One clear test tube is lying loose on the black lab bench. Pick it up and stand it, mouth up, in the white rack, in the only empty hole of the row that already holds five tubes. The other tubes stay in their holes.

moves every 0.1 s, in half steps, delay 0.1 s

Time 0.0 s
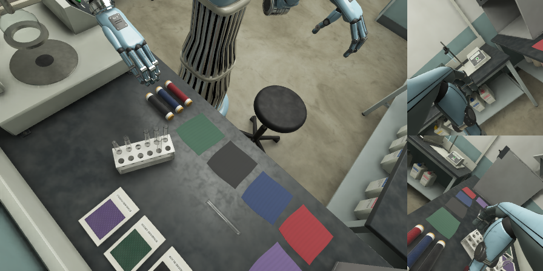C563 R469631372500600500572500430108t516523626i525655627m507655627r489656622l472656603e444610464 L627613403500600500428500570108t516477626i525345627m506345627r489344622l472344603e595628472

hold
Ri499500500m500498500
Ri497500500m499478502r500488503l500497502
Ri494500500m498444491r499453501l502470515
Ri493500500m500428471r500421477l507429508
Rm502442455r502426450l509414472
Ri497500500r502459453l504442448 L500500500
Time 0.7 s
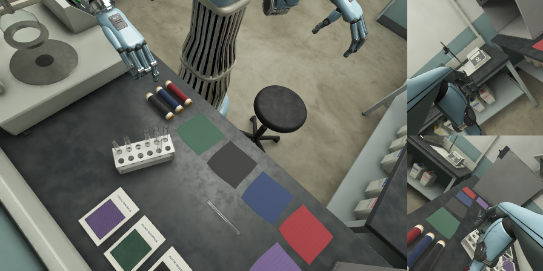C563 R469631372500600500572500430088t516523626i519655627m505598617r488604621l475620618e444610464 L627613403500600500428500570108t516477626i525345627m506345627r489344622l472344603e595628472

Rr501489478l502479459
Rm500497495r501499497l500498480
Rm500499498r500499497
Rr500500496l501501496
Rt500501500i500498500r500499495l501500497
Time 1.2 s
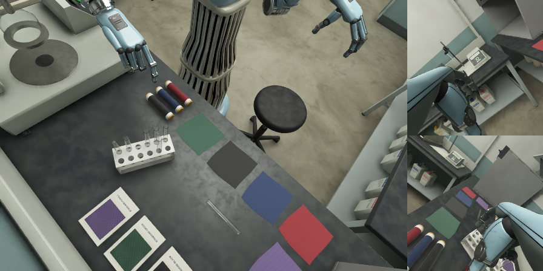C563 R469631372500600500571500430073t516523626i516655627m507569582r490564575l479561565e444610464 L627613403500600500428500570108t516477626i525345627m506345627r489344622l472344603e595628472

R509498491t500508501i500488500
R520496472t500510502i500488500
R532496450500504498500t500511500i500488500
R543496435500512494500t500512500i500488500
R548498428499522490500t500510500i500488500
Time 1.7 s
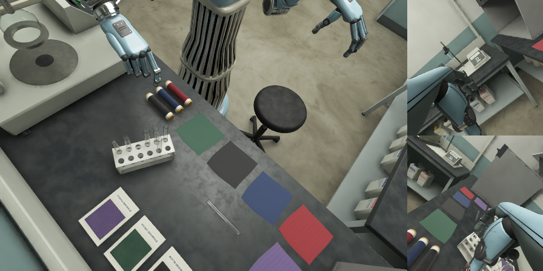C563 R473631366501600500571500429056t516533628i516642627m507569582r490563572l479561562e444610459 L627613403500600500428500570108t516477626i525345627m506345627r489344622l472344603e595628472

R546500430499528486500t500506500i500488500
R546502432499532484500t500504498i500488500
R546502432499532484500t500504498i500488500
R546504432497532484500t500508500i500488500
R546508432497534484500t500512500i500495500
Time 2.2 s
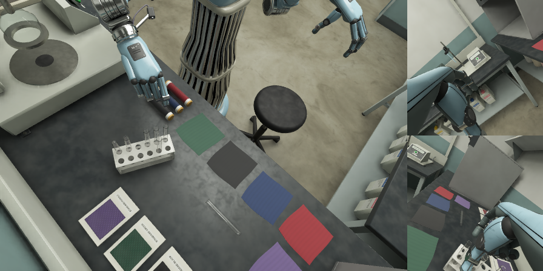C563 R485631346513599500550493414036t516543628i516622627m507569582r490563572l479561562e448615445 L627613403500600500428500570108t516477626i525345627m506345627r489344622l472344603e595628472

R546510434497534484500t500512500i500495500
R546510434499532484500t500512499i500496500e556544456
R546514434499532482500t499512499
R546516434499534482500t499501500
R543518435499534484500t499501500i500497500m500498497r500500497l501500498
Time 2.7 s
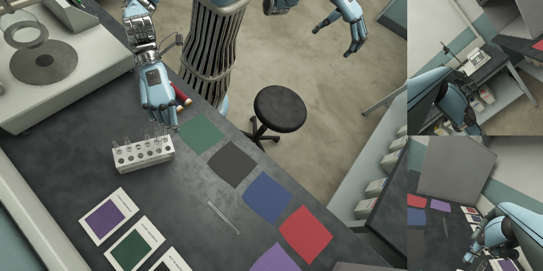C563 R499634325529595492518487402014t517561627i516613627m507570582r490563572l479561562e461625433 L627613403500600500428500570108t516477626i525345627m506345627r489344622l472344603e595628472

R543520435499534486500t499501500i500499500m500499500r500500499l501500500
R545522436499532484500t499504500i500498500m500499497r500500498l501500499
R547524438499532484500m501499496r500500497l500500498
R545528437499534484500r500500496l500500497
R545530437499534484500t499503499i500502500m500499501r500501502l501500503
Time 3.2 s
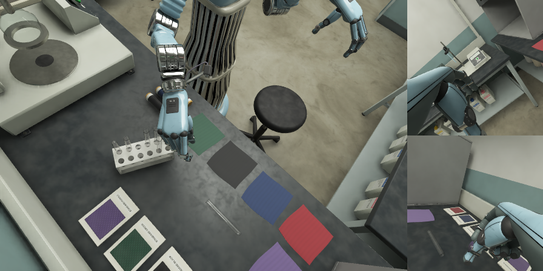C563 R511640306540590482486487402012t517562628i516611627m507570581r491562569l479561560e482634421 L627613403500600500428500570108t516477626i525345627m506345627r489344622l472344603e595628472

R545534439499534484500i500502500
R545538441499534486500t499503499l501500503
R543544445499534486500t499500500i500498500m500499499r499500500
R542548447499532484500t499501500m501499496r500500496l500500497
R538554451499532484500t499502500m500499500r500500499l501500500
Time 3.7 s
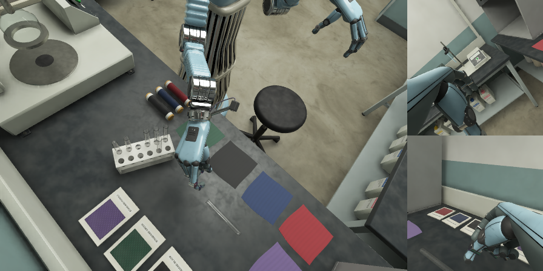C563 R523650289545584469455492411011t517563627i516611627m507569581r491563572l480561562e509635411 L627613403500600500428500570108t516477626i525345627m506345627r489344622l472344603e595628472

R534562457499534484500i500502500l501500501
R531566468499532486500i500502500
R524564480501528488500l500500501
R517556489501520492500
R508542497500510496500
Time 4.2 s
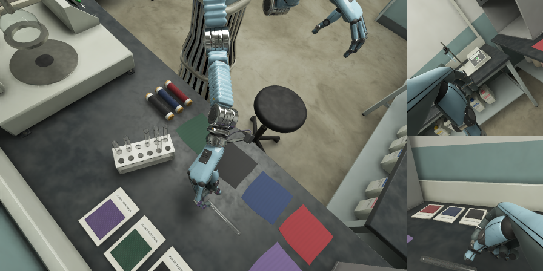C563 R530666279546577457432499426010t517565627i516612627m506569581r491563572l479561562e529628403 L627613403500600500428500570108t516477626i525345627m506345627r489344622l472344603e595628472

R502524500500504498500
R500508502 L500498502
hold
hold
R500504502
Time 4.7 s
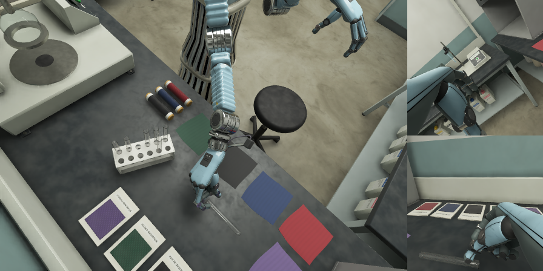C563 R531670278546577455430500428010t517565627i516612627m506569581r491563572l479561562e531626401 L627613403500600500428500570108t516477626i525345627m506345627r489344622l472344603e595628472

R498522502
R496542502
R496552502
R500550502
R500534502
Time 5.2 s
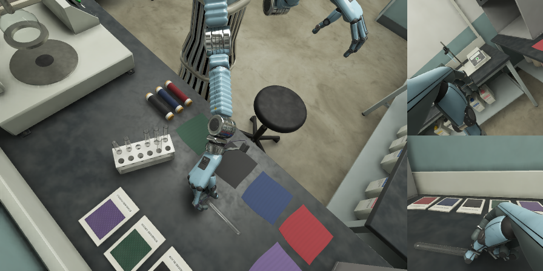C563 R530679279546577455430500428010t517565627i516612627m506569581r491563572l479561562e530625399 L627613403500600500428500570108t516477626i525345627m506345627r489344622l472344603e595628472

R502520502
hold
R502502500
Rt500501499m500500501
hold
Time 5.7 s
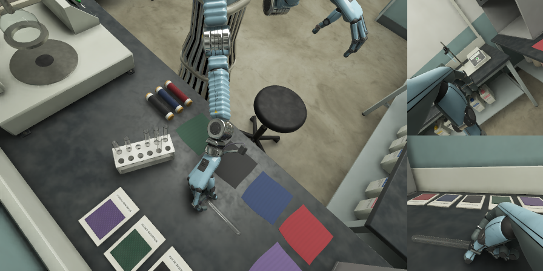C563 R530683279546577455430500428010t517565627i516612627m506569581r491563572l479561562e528622397 L627613403500600500428500570108t516477626i525345627m506345627r489344622l472344603e595628472

Rt500504499i500495500
Rt500505502
Rt500505500i500495500m500499500
Rt499505499i500495500
Rt499504498i500495500
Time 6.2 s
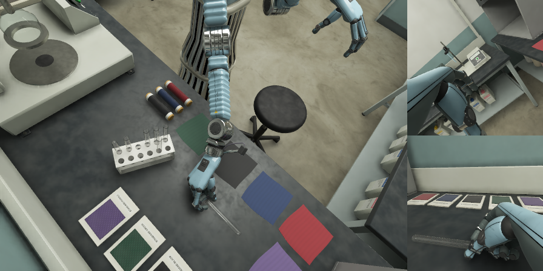C563 R530683279546577455430500428002t518570628i516608627m506569582r491563572l479561562e528622396 L627613403500600500428500570108t516477626i525345627m506345627r489344622l472344603e595628472

Rt499503499i500495500
Ri501495500
Rt500502500
Ri500495500
Rt499499501i500495500
